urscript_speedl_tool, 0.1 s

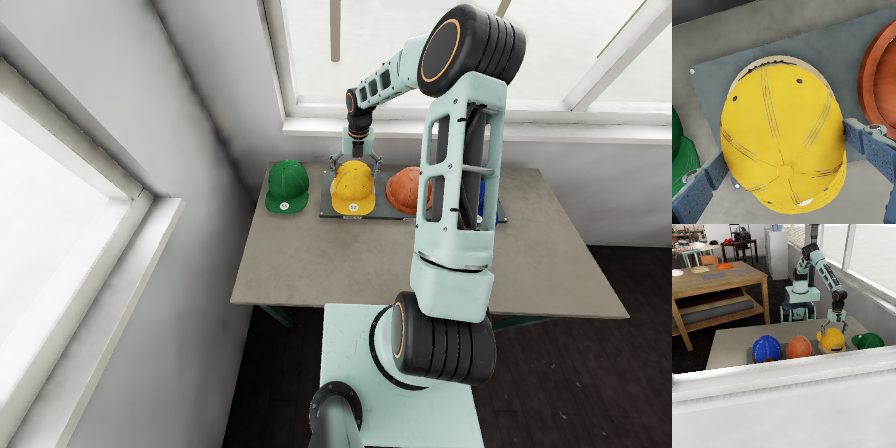R 69 610 595, 1 100 -1, 100 -1 -4, 133. Base. Camera 730, 0 85 53, 100 0 0

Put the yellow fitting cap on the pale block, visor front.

speedl(in_tool([0.000, 0.000, 0.057, 0.00, 0.00, 0.00]), a=5)
rq_move(52)
set_base([0.000, 0.000, 0.00])
